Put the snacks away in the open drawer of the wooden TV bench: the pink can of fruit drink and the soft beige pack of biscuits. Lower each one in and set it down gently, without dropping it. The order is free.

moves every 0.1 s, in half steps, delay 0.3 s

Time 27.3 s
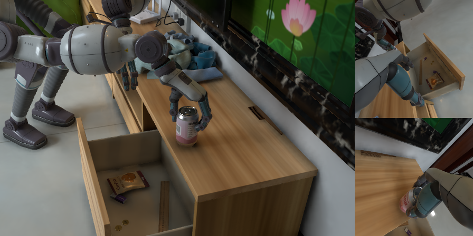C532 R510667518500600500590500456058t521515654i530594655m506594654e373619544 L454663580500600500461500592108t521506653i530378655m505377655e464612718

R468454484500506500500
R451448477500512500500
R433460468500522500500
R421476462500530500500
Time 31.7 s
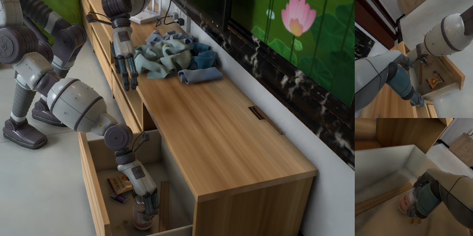C532 R476743503500600500556500417058t521514653i530592655m506592654e371629563 L454663580500600500461500592108t521506653i530378655m505377655e464613718

Rt499500500i500501499m500501500
Rt500499500i500501500m500502500
Rt500496500i500505500m500506500
Rt500493500i500512500m500512500
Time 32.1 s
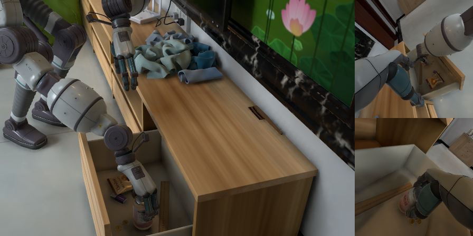C532 R476744502500600500556500417062t521512653i530594655m505594655e371629563 L454663580500600500461500592108t521506653i530378655m505377655e464613718

Rt500492500i500514500m500513500
Rt501492500i500512500m500512500
Rt501491500i500510500m500511500
Ri500507500m500508500
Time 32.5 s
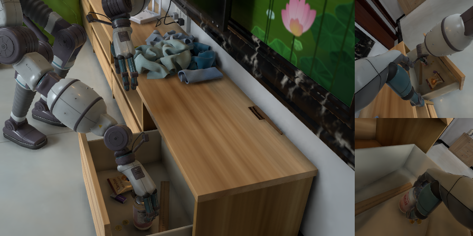C532 R476744503500600500556500417079t521506653i530605655m505605655e371629563 L454663580500600500461500592108t521506653i530378655m505377655e464613718

Rt500497500
Rt500501500
R500492500t500502500
R500476500
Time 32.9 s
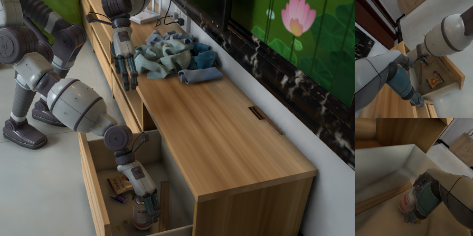C532 R476744503500600500556500417098t521497653i530616655m505616655e371629563 L454663580500600500461500592108t521506653i530378655m505377655e464613718

R500456500
R500438500e457504486
R500418500
R500402500
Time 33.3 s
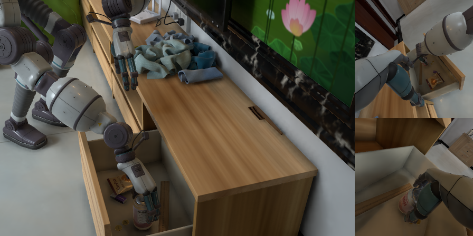C532 R476739503500600500556500417097t521499653i530616655m505616655e367630563 L454663580500600500461500592108t521506653i530378655m505377655e464613718

R500390500
R500386500
R500386500e467494476
R502386502e475490474
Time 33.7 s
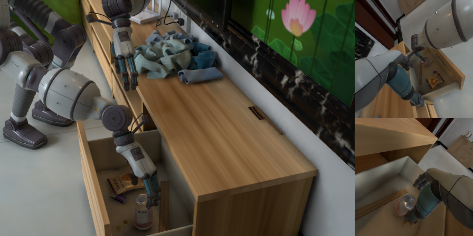C532 R476720503500600499556499417097t521499653i530616655m505616655e356631560 L454663580500600500461500592108t521506653i530378655m505377655e464612718

R500386500e481490475
R500386500e487490476
R500392498e493490475
R502400500e500490478
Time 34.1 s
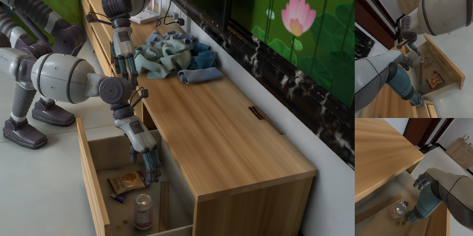C532 R476696503500600499556499417097t521499653i530616655m505616655e350629556 L454663580500600500461500592108t521506653i530378655m505377655e463612718

R502418500e502492481
R502440500
R500466500
hold
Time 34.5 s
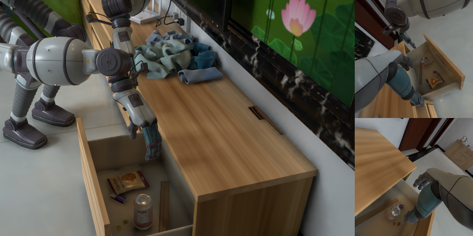C532 R476675503500600499556499417097t521499653i530616655m505616655e348627552 L454663580500600500461500592108t521506653i530378655m505377655e464613718

hold
hold
hold
hold
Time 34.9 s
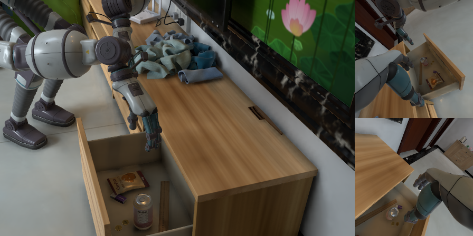C532 R476671503500600500556500417097t521499653i530616655m505616655e349627551 L454663580500600500461500592108t521506653i530378655m505377655e464613718

hold
hold
hold
hold
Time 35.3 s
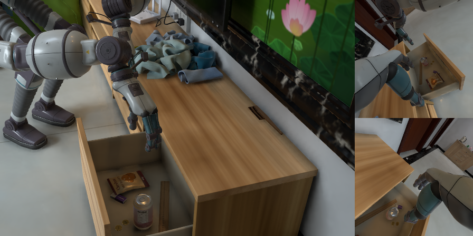C532 R476671503500600500556500417097t521499653i530616655m505616655e349627551 L454663580500600500461500592108t521506653i530378655m505377655e464613718

hold
hold
hold
hold
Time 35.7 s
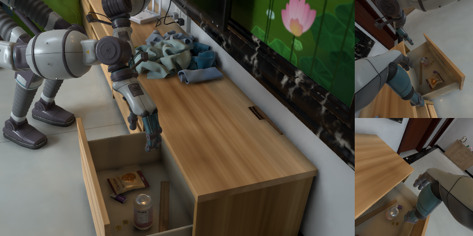C532 R476671503500600500556500417097t521499653i530616655m505616655e349627551 L454663580500600500461500592108t521506653i530378655m505377655e464613718

done
